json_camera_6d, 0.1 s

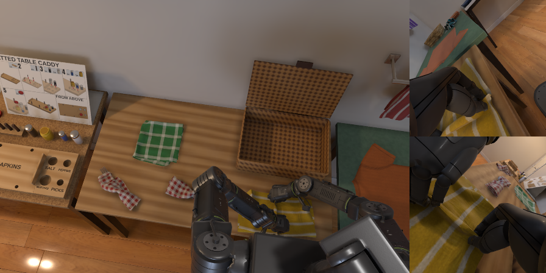R 297 273 1435, -1 45 89, -100 -4 1, 0, tips 15 32 104, 14 45 105, 3 43 104, -10 38 102, -23 40 92. L 297 382 1379, 0 45 89, -100 -4 2, 0, tips 12 -29 105, 18 -42 105, 2 -42 106, -11 -40 103, -24 -40 92. Base. Camera 1420, 1 -45 -89
{"right": {"position": [0.297, 0.273, 1.435], "rotation": [-0.038, 0.890, -0.453, -0.999, -0.038, 0.008], "gripper": 0.000, "thumb": [0.015, 0.032, 0.104], "index": [0.014, 0.045, 0.105], "middle": [0.003, 0.043, 0.104], "ring": [-0.010, 0.038, 0.102], "little": [-0.023, 0.040, 0.092]}, "left": {"position": [0.297, 0.382, 1.379], "rotation": [-0.047, 0.894, -0.446, -0.999, -0.044, 0.017], "gripper": 0.000, "thumb": [0.012, -0.029, 0.105], "index": [0.018, -0.042, 0.105], "middle": [0.002, -0.042, 0.106], "ring": [-0.011, -0.040, 0.103], "little": [-0.024, -0.040, 0.092]}, "base": [0.000, 0.000, 0.000]}

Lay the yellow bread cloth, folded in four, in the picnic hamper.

{"right": {"position": [0.299, 0.262, 1.417], "rotation": [-0.037, 0.891, -0.453, -0.999, -0.038, 0.008], "gripper": 0.000, "thumb": [0.016, 0.057, 0.092], "index": [0.017, 0.029, 0.099], "middle": [0.003, 0.036, 0.102], "ring": [-0.010, 0.039, 0.102], "little": [-0.023, 0.040, 0.092]}, "left": {"position": [0.297, 0.372, 1.361], "rotation": [-0.045, 0.893, -0.448, -0.999, -0.042, 0.017], "gripper": 0.000, "thumb": [0.016, -0.060, 0.091], "index": [0.015, -0.026, 0.097], "middle": [0.004, -0.033, 0.102], "ring": [-0.011, -0.038, 0.103], "little": [-0.024, -0.040, 0.092]}, "base": [0.000, 0.000, 0.000]}
